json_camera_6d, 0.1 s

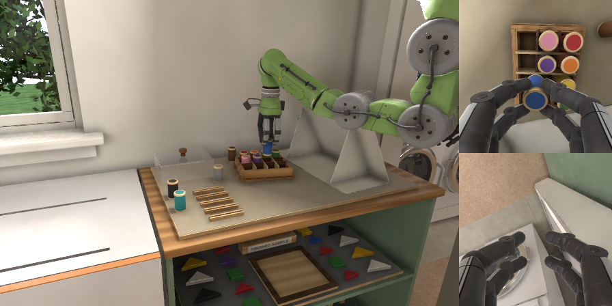R 868 -50 1329, -14 80 58, -99 -14 -4, 24, tips 18 -20 147, 18 20 147, -18 20 147, -18 -20 147. L 132 -44 1115, -1 94 35, -17 -34 92, 10, tips 18 13 146, 18 -13 147, -18 -14 146, -18 13 147. Base. Camera 494, 1 -94 -35
{"right": {"position": [0.868, -0.050, 1.329], "rotation": [-0.046, 0.582, -0.812, -0.990, -0.138, -0.042], "gripper": 0.024, "thumb": [0.018, -0.020, 0.147], "index": [0.018, 0.020, 0.147], "middle": [-0.018, 0.020, 0.147], "ring": [-0.018, -0.020, 0.147]}, "left": {"position": [0.132, -0.044, 1.115], "rotation": [-0.985, 0.049, -0.163, -0.169, -0.345, 0.923], "gripper": 0.010, "thumb": [0.018, 0.013, 0.146], "index": [0.018, -0.013, 0.147], "middle": [-0.018, -0.014, 0.146], "ring": [-0.018, 0.013, 0.147]}, "base": [0.000, 0.000, 0.000]}

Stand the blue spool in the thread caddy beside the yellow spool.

{"right": {"position": [0.868, -0.050, 1.329], "rotation": [-0.046, 0.583, -0.811, -0.990, -0.137, -0.042], "gripper": 0.023, "thumb": [0.018, -0.020, 0.146], "index": [0.018, 0.020, 0.147], "middle": [-0.018, 0.020, 0.147], "ring": [-0.018, -0.020, 0.147]}, "left": {"position": [0.138, -0.048, 1.137], "rotation": [-0.985, 0.054, -0.161, -0.170, -0.345, 0.923], "gripper": 0.000, "thumb": [0.018, 0.010, 0.145], "index": [0.018, -0.007, 0.145], "middle": [-0.018, -0.010, 0.145], "ring": [-0.018, 0.007, 0.145]}, "base": [0.000, 0.000, 0.000]}
